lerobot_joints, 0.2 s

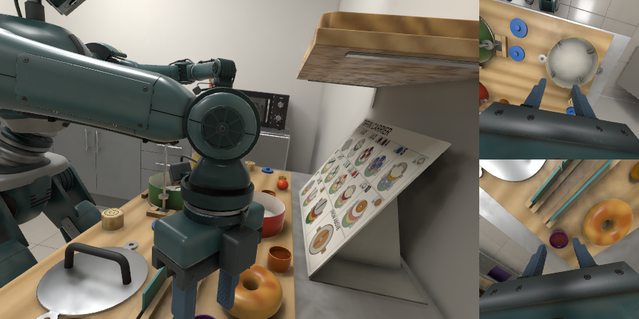R joints 92 40 -102 52 -82 82 -138, 597 -368 887, 0 0 -100, 50 86 0, 51. L joints 103 60 -96 108 97 -93 48, 436 278 974, 1 0 -100, 0 100 0, 49. Torso joints 353. Base. Camera 650 -600 1127, -14 96 -26, 98 18 11
{"right_j1.pos": 91.9, "right_j2.pos": 39.5, "right_j3.pos": -101.8, "right_j4.pos": 52.3, "right_j5.pos": -82.3, "right_j6.pos": 82.5, "right_j7.pos": -137.6, "right_grip.pos": 47, "left_j1.pos": 102.6, "left_j2.pos": 60.0, "left_j3.pos": -95.7, "left_j4.pos": 108.0, "left_j5.pos": 97.3, "left_j6.pos": -92.7, "left_j7.pos": 47.9, "left_grip.pos": 45, "t1.pos": 352.5, "forward.pos": 0.0, "left.pos": 0.0, "turn_left.pos": 0.0}

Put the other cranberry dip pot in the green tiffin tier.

{"right_j1.pos": 91.7, "right_j2.pos": 39.5, "right_j3.pos": -101.8, "right_j4.pos": 52.1, "right_j5.pos": -82.3, "right_j6.pos": 82.4, "right_j7.pos": -137.8, "right_grip.pos": 47, "left_j1.pos": 102.0, "left_j2.pos": 62.9, "left_j3.pos": -95.7, "left_j4.pos": 107.5, "left_j5.pos": 96.4, "left_j6.pos": -93.1, "left_j7.pos": 44.6, "left_grip.pos": 45, "t1.pos": 352.5, "forward.pos": 0.2, "left.pos": 0.0, "turn_left.pos": 0.0}
